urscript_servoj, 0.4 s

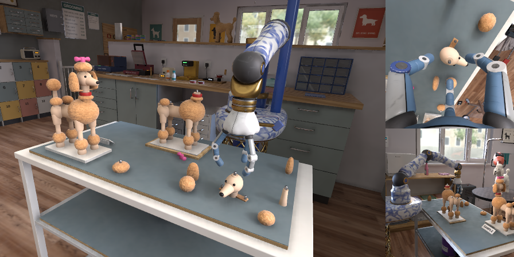R joints -35 54 -38 70 34 67 8, 620 146 112, 0 0 -100, 98 -22 0, 69, tips 0 -43 147, 37 21 147, -37 22 146. Torso joints 512. Base. Camera 1176 278 385, -85 -42 -31, -45 89 5
servoj([-0.6116, 0.9507, -0.6703, 1.2178, 0.5867, 1.1636, 0.1402])
rq_move(130)
set_thumb([0.000, -0.043, 0.147])
set_index([0.037, 0.021, 0.147])
set_middle([-0.037, 0.022, 0.146])
set_torso([0.512])
set_base([0.000, 0.000, 0.0000])

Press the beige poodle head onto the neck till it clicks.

servoj([-0.6091, 0.9671, -0.6602, 1.2397, 0.5966, 1.1186, 0.1358])
